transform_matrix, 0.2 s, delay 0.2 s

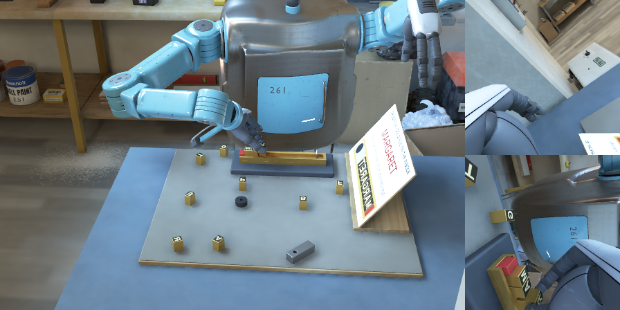R 423 -123 73, 6 60 -80, -99 15 4, 6, tips 15 31 124, 15 61 126, 6 44 64. L 627 149 347, 0 0 -100, -100 0 0, 96, tips 15 12 123, 21 -106 124, 4 -106 125. Camera 1634 -278 816, -84 6 -53, 9 100 -3
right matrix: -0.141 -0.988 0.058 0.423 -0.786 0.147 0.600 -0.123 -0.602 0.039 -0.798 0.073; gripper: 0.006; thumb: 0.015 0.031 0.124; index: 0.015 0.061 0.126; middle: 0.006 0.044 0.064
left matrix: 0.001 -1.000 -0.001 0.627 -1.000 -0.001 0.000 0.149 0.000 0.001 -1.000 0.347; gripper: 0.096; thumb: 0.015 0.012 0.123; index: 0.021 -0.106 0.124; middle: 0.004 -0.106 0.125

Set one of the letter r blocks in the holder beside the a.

right matrix: -0.141 -0.988 0.060 0.422 -0.786 0.149 0.600 -0.126 -0.602 0.037 -0.797 0.061; gripper: 0.000; thumb: 0.015 0.033 0.124; index: 0.015 0.059 0.125; middle: 0.006 0.044 0.063
